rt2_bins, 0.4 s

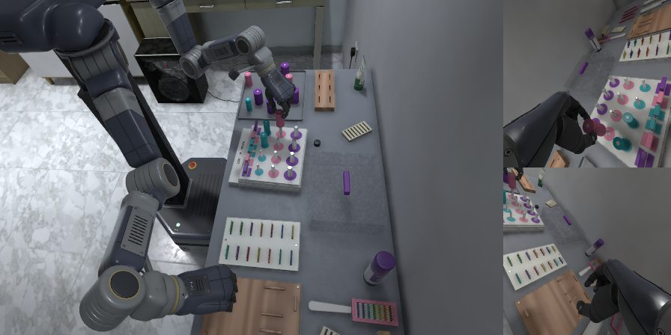R 372 -632 247, 0 0 -100, 92 40 0, 17, tips 15 24 124, 15 69 126, 6 44 74, -10 40 66, -21 39 60. L 463 -56 153, 0 0 -100, -77 64 0, 13, tips 15 -27 124, 15 -65 125, 7 -45 63, -10 -42 56, -22 -42 51. Base. Camera 529 -756 881, -15 55 -82, 99 9 -12

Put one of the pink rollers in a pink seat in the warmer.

0 128 128 128 128 128 128 209 128 128 128 128 128 128 128 128 128 128 128 128 128 128 128 128 129 120 128 128 128 255 128 128 128 128 128 128 128 128 128 128 128 128 128 128 128 128 128 128
